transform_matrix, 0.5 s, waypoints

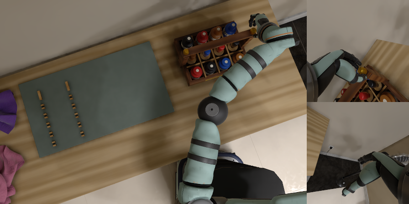R 418 -406 1052, 0 0 -100, 96 -30 0, 81, tips 13 -10 103, 18 89 104, 3 90 105. L 705 -6 992, 1 3 -100, -99 -15 -1, 28, tips 13 -19 105, 18 -60 106, 4 -59 105. Base. Camera 315 356 1978, 12 0 -99, 1 -100 0
right matrix: 0.296 0.955 -0.002 0.418 0.955 -0.296 0.003 -0.406 0.003 -0.003 -1.000 1.052; gripper: 0.081; thumb: 0.013 -0.010 0.103; index: 0.018 0.089 0.104; middle: 0.003 0.090 0.105
left matrix: 0.155 -0.988 0.007 0.705 -0.987 -0.155 0.031 -0.006 -0.029 -0.012 -0.999 0.992; gripper: 0.028; thumb: 0.013 -0.019 0.105; index: 0.018 -0.060 0.106; middle: 0.004 -0.059 0.105
base: 0.000 0.000 0.000

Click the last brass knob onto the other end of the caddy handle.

right matrix: 0.296 0.955 -0.002 0.418 0.955 -0.296 0.001 -0.405 0.001 -0.002 -1.000 1.052
left matrix: 0.155 -0.988 -0.002 0.704 -0.988 -0.155 -0.003 -0.005 0.003 0.003 -1.000 1.005; gripper: 0.009; thumb: 0.013 -0.029 0.105; index: 0.018 -0.049 0.106; middle: 0.004 -0.050 0.105
